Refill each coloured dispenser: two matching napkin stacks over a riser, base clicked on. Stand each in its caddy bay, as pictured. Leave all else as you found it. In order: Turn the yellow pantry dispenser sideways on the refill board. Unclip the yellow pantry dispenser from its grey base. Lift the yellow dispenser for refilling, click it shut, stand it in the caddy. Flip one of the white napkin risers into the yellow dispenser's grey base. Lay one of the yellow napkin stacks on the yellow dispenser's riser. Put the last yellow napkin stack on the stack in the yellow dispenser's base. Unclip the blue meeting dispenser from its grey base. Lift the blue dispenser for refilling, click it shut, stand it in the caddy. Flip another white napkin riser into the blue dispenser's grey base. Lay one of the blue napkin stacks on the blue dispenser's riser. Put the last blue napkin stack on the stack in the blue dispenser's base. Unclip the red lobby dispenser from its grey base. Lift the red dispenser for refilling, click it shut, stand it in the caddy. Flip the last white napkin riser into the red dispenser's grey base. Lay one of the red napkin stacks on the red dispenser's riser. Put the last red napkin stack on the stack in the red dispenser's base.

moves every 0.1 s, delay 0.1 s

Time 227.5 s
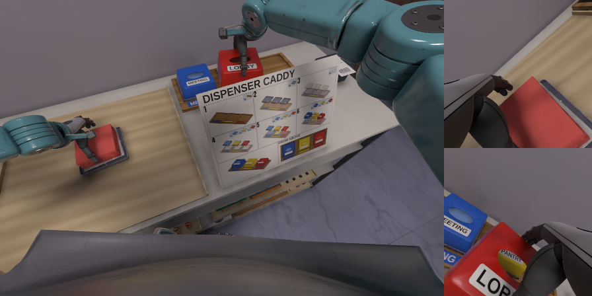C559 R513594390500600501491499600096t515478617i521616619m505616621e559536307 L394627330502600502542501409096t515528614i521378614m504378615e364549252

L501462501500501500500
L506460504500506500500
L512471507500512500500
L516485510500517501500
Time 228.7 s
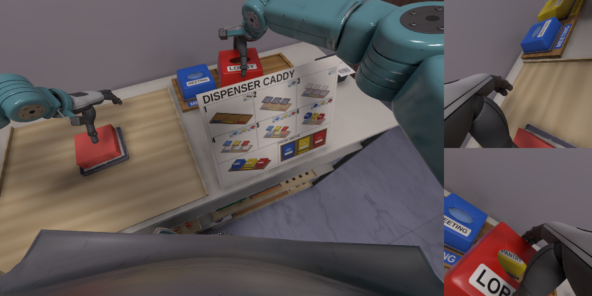C559 R513595390500600501491499600096t515478617i521616619m505615621e558537307 L412612342501600500478500402096t515528614i521378614m504378615e366549259

L519500511500520500500
L519500511500520500500
Rt501506502m499494502 L519499512500519500500
L518500511500519501500
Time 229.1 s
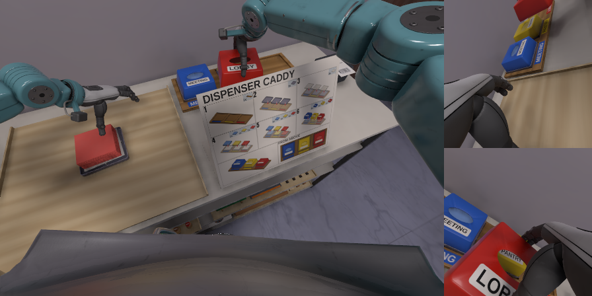C559 R513594390500600501491499600096t515478617i521616619m505615621e558537307 L419611346501600500454500411096t515528614i521378614m504378615e368552264

L518500511500520501500
L519500511500520500500
Rt498506502m501494501 L518500511500518500500
L511500507501511500500
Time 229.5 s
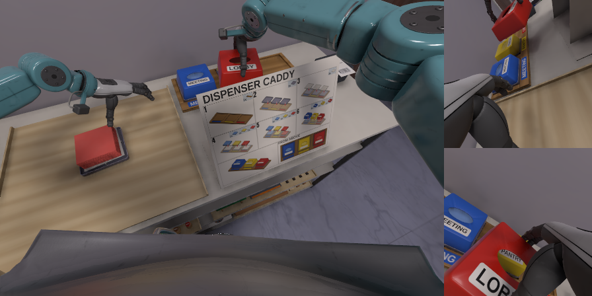C559 R513594390500600501491499600096t517478617i521616619m504615621e558537307 L427611351500600499431500428096t515528614i521378614m504378615e373555272

L504500503501504500500
hold
L499500499
hold
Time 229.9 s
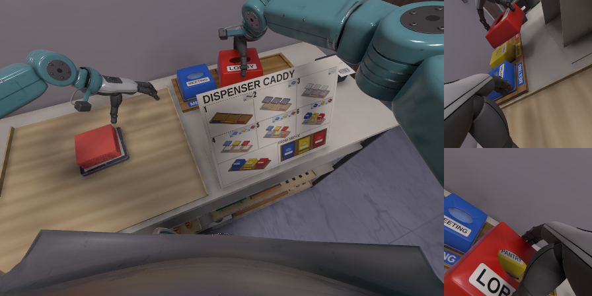C559 R513594390500600501491499600096t516478617i521616619m504616621e558537307 L429612352500600500426500433096t515528614i521378614m504378615e375557275

L500500500 B500500503
B500501512
B500502523
B500503535
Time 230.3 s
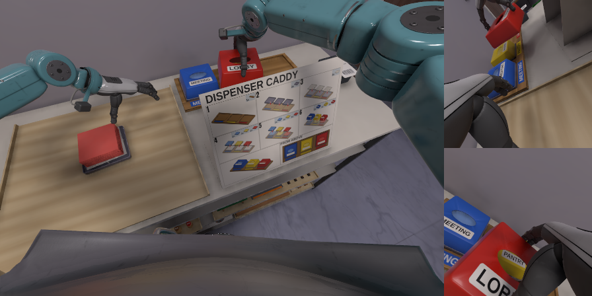C559 R513595390499600501491499600096t515478617i521616619m504616621e558537307 L429611352500600500426500433096t515528614i521378614m504378615e375557275

B499504546
B499505556
B499505563
B499505568
